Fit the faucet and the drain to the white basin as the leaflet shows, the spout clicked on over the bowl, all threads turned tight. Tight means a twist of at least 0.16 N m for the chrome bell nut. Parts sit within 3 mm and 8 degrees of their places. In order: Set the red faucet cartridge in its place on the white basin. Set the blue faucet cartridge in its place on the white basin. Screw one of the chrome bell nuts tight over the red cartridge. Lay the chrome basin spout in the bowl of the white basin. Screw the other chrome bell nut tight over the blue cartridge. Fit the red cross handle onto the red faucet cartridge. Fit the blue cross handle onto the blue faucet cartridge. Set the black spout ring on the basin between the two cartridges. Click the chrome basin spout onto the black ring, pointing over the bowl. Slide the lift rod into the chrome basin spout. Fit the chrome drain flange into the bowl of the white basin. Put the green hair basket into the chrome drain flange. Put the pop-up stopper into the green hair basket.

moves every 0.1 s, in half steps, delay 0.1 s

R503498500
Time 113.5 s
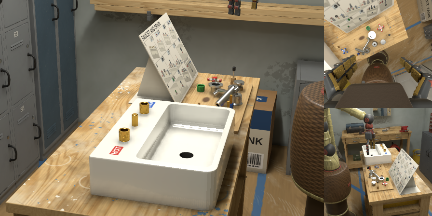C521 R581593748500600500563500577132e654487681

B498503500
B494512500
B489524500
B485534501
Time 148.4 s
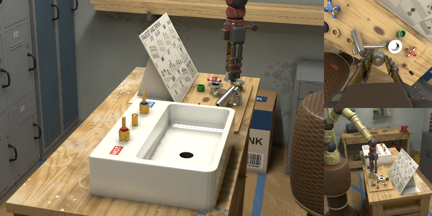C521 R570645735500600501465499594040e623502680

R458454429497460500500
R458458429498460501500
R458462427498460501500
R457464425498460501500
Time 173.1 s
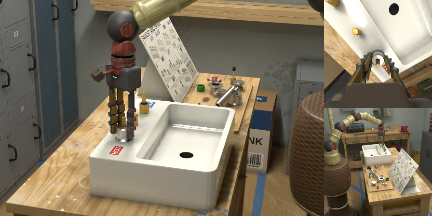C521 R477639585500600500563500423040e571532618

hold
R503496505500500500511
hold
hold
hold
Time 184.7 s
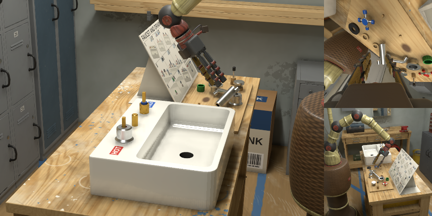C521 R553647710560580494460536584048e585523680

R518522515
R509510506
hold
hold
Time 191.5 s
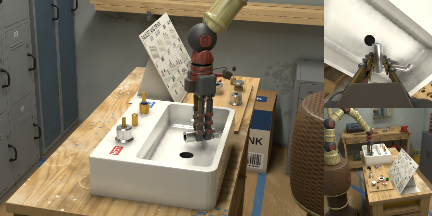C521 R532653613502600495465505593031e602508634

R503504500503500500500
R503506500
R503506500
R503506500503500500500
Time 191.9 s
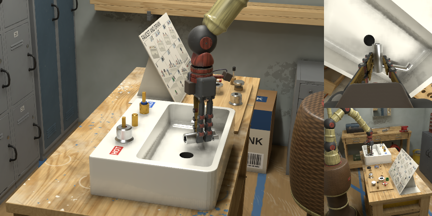C521 R532655613502600496465504593031e601509633

R503506500
R503506500
R503506500
R503506500
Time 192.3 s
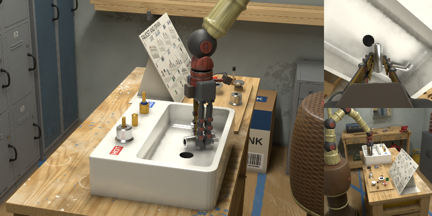C521 R532657613502600497465503594031e600510633

R503506500
R503506500
R503506500
R503494500
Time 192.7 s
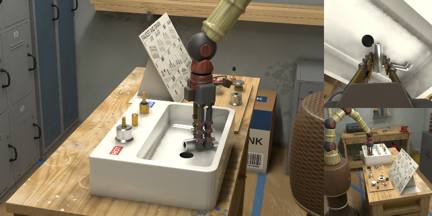C521 R532659613502600497465504593031e599511632

hold
hold
hold
hold
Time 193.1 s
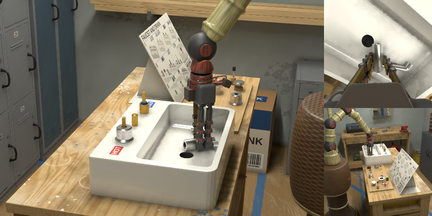C521 R532659613502600497465504594031e599511633

hold
R503496500500500500517
hold
hold
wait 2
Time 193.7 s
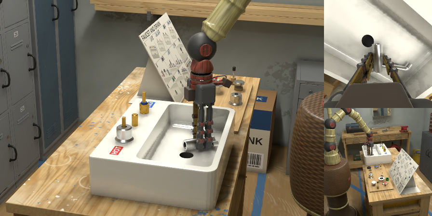C521 R532659613502600497465504594041e599511633

hold
R503492500
R503478500
R502460503
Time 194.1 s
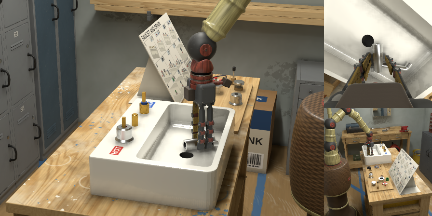C521 R532659613502600497465504594048e599511633

R506440508
R511428522
R521428551501498502500
R532442577501496502514
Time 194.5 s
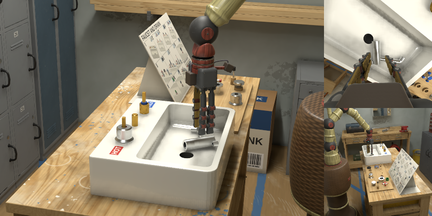C521 R533646616502600497465503593048e606506635

R540456592500496500500
R541468596502496499500
R540478599502494499500
R540484599503494500500
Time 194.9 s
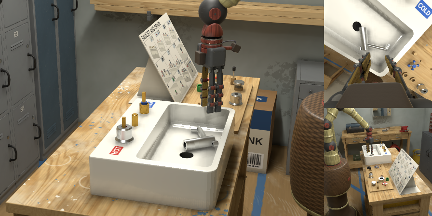C521 R540638636501600497462503592052e617499643

R543488599503496500500
R544490601504496499500
R545494603504494499500
R542498602503494500500
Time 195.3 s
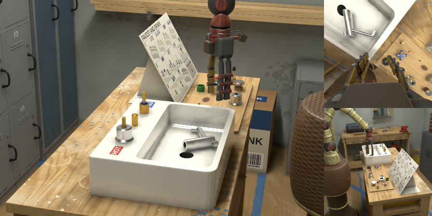C521 R549636657500600497458502591062e626497649

R544502601502496499500
R544504601503496500500
R544508601504494499500
R544510601504494499500
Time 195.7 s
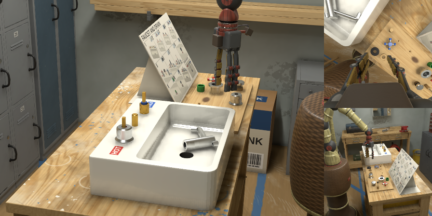C521 R557637678500600498455502589062e630496654

R541514601
R541516601503496500500
R543522599503494500500
R542526598504494499500
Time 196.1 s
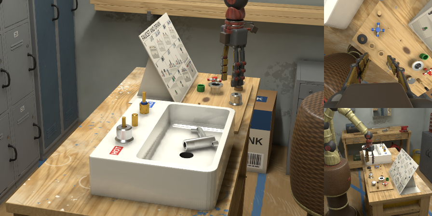C521 R565640699500600498452501588062e630497661

R541534593504496499500
R537540584503496500500
R529546565
R519544545
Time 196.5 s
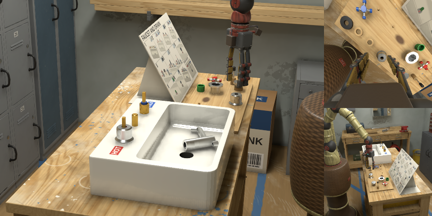C521 R573648717499600499449501586062e628500670

R512536524
R506524508
hold
hold
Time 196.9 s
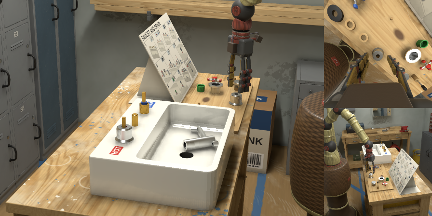C521 R575655722499600499449500586062e624504677

hold
R503498500
R503502500
R501512502
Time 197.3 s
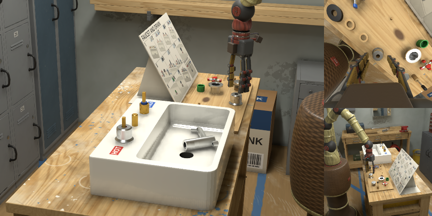C521 R575655722499600500449500586062e624504677

R501524502
R502534499
R503536498
R503528498
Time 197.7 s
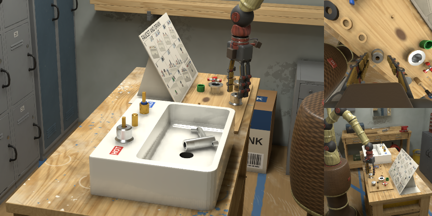C521 R575661722500600500449500586062e621506679

R503518500
R503508500
hold
hold
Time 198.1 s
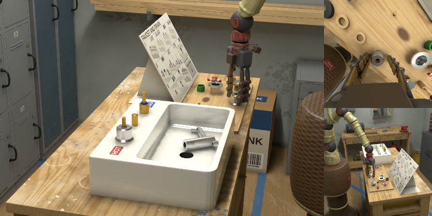C521 R575665722499600500449500586062e619509681

R503496498500500500474
hold
hold
hold
hold
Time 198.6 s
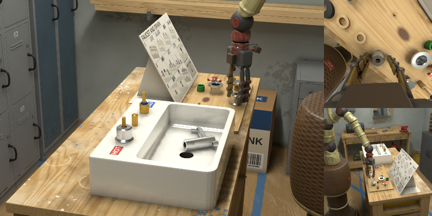C521 R575665722500600500449500586061e619509681

hold
hold
hold
hold
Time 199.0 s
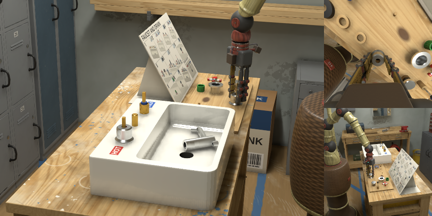C521 R575665722500600500449500586041e619509681

hold
R503498500500500500495
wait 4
R500480500
R495462493500498500500
R478444476500490500500
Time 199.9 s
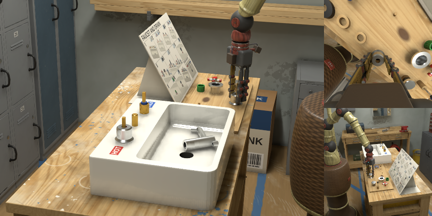C521 R575664722500600500449500586040e619508681

R463438458500482500500
R453440450500472500500
R452452448500464500500
R453458450498462501500
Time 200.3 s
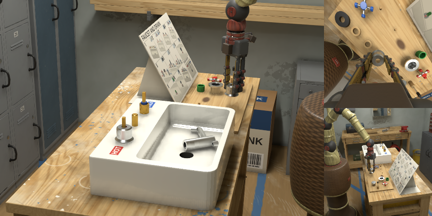C521 R568652715500600500438500579040e622503672

R453462450498460501500
R450462450498460501500
R452464448498460501500
R452464448498460501500
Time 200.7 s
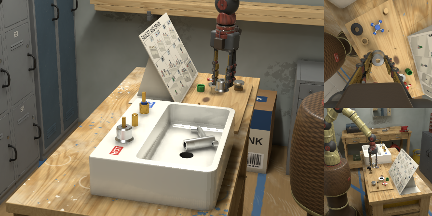C521 R557644704500600501419500558040e622501666

R452464448498460501500
R450466447498462501500
R452470446498462501500
R450470447498460501500
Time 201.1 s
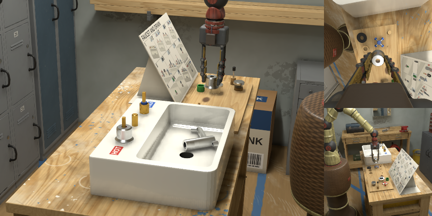C521 R546638693500600500405500532040e620500662

R450470447498460501500
R450470447498462501500
R450470447498462501500
R450470447498460501500
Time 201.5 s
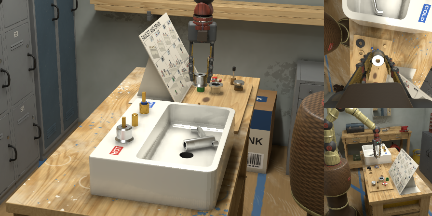C521 R535632681500600500400500504040e616499658

R450472447498460501500
R450474447498462501500
R450474447498462501500
R450474447498462501500
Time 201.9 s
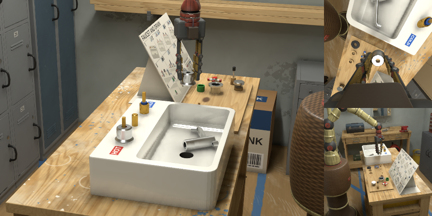C521 R524627670500600500403500475040e611500654

R449474445498460501500
R451476444498460501500
R449478445498462501500
R449478445498462501500
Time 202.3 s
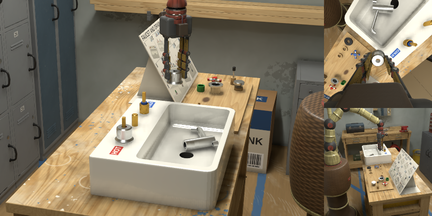C521 R513622658501600500415500448040e605502651

R449480445498460501500
R449484445500460503500
R449488445500464503500
R448496444498472501500
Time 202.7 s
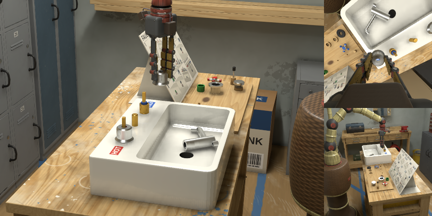C521 R501619646501600500433500426040e597506647

R452506446500480500500
R467524464
R487538485
R500536497
